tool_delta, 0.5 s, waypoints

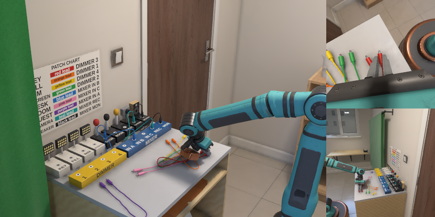R 221 934 1564, 41 84 35, 64 1 -76, 12. Camera 949, 1 41 91, 100 -2 0

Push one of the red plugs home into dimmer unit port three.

R522500459499488501488
